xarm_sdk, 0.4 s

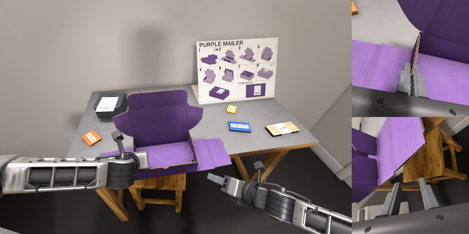R 356 -188 753, 68 49 -55, 0 -75 -66, 34. L 459 87 805, 69 1 -72, 1 -100 0, 3. Base. Camera 121 -13 1298, 72 -11 -69, -15 -99 0
right.set_servo_cartesian([356.3, -188.4, 752.7, -129.6, -30.6, -31.3])
right.set_gripper_position(260)
left.set_servo_cartesian([459.1, 87.2, 805.4, 179.9, -43.9, 0.8])
left.set_gripper_position(20)
base.move(0.0, 0.0, 0.0)

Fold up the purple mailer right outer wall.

right.set_servo_cartesian([390.8, -196.2, 771.7, -122.8, -27.7, -35.0])
left.set_servo_cartesian([461.2, 87.9, 802.4, 180.0, -43.8, 0.8])
left.set_gripper_position(0)
base.move(-0.2, -0.1, 0.0)
